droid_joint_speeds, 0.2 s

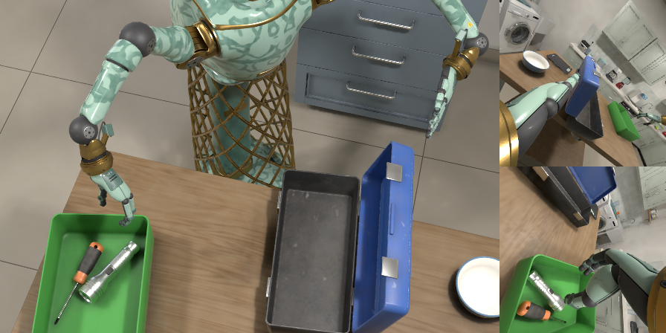R joints 164 29 -55 78 35 -53 -106, 341 -501 205, 5 -32 -95, 93 37 -8, 48, tips 13 9 104, 18 69 105, 4 69 105. L joints 133 37 0 71 -127 80 158, 442 181 242, -33 -94 -8, -92 30 25, 24, tips 47 -87 63, 22 -119 84, 3 -129 86. Torso joints 720. Camera 1134 -616 1676, -44 24 -87, 50 86 -1

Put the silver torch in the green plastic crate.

done
